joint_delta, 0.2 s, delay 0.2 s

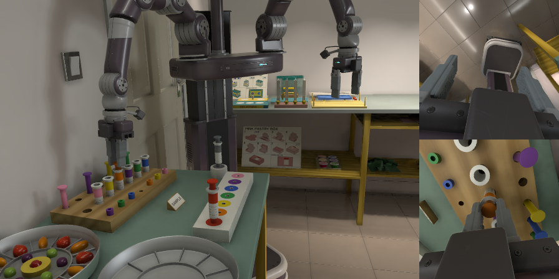R joints 62 53 25 83 -1 14 1, 263 -578 120, 4 -9 -100, -88 -47 1, 23. L joints 2 29 24 101 0 27 -2, 437 201 251, 0 0 -100, 0 -100 0, 94. Torso joints 870. Base. Camera 1252 -848 450, -83 49 -27, 52 85 -5

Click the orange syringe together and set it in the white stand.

R468408519584500490497493 L500501500499500500500500 T501 B500500500
